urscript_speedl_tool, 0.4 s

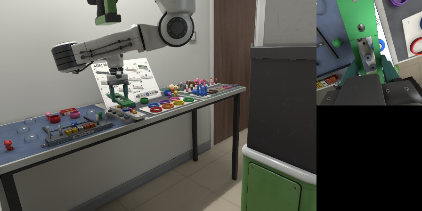R -214 264 1110, 0 100 1, 89 0 46, 58. Base. Camera 1171, -2 27 96, 100 7 0

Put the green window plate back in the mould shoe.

speedl(in_tool([-0.058, -0.113, -0.002, 0.00, -0.02, 0.68]), a=5)
rq_move(126)
set_base([0.000, 0.000, 0.000])
